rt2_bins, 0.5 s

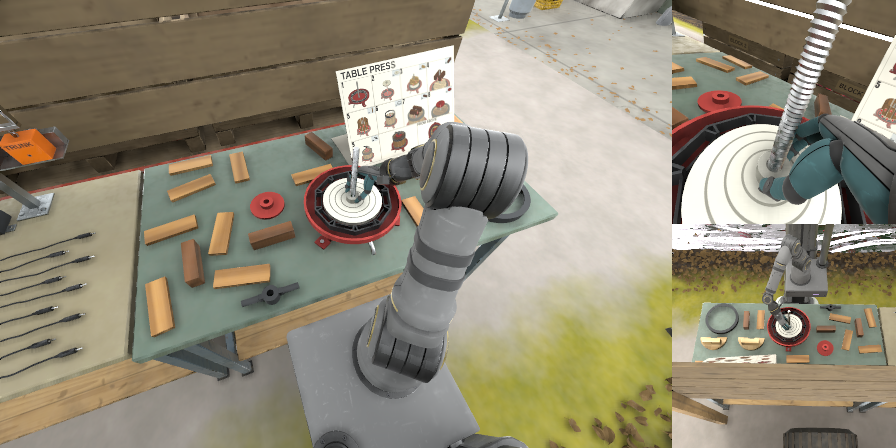R 452 -81 91, -7 49 -87, 99 15 0, 27, tips 14 18 105, 21 58 106, 6 58 105. Base. Camera 7 134 654, 54 -20 -82, -34 -94 0

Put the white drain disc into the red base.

0 128 128 125 128 128 128 215 127 116 132 129 135 130 128 135 130 128 128 128
